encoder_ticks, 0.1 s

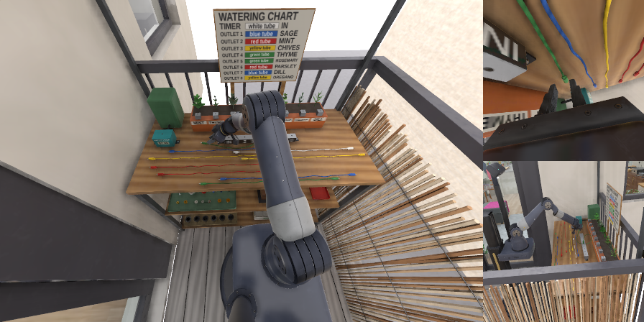R joints -15 62 66 60 45 78, 637 294 42, 18 68 -71, -97 26 1, 26. Torso joints 530. Base. Camera 14 150 697, 58 -3 -81, -4 -100 0
1879,2756,2796,2736,2555,2931,26,530,0,0,2048

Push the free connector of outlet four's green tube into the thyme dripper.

1867,2768,2784,2738,2546,2940,18,530,0,0,2048
